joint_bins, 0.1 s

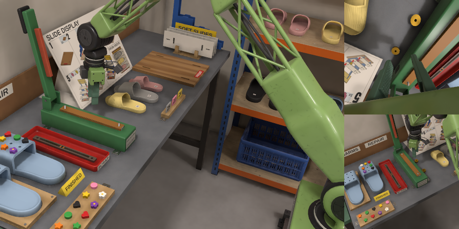R joints 8 43 92 4 44 -56, 918 -116 92, 3 4 -100, -71 71 1, 42. Torso joints 566. Camera 258 909 834, 28 -79 -54, -92 -39 10

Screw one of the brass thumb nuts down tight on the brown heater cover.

129 131 127 132 126 100 103 128
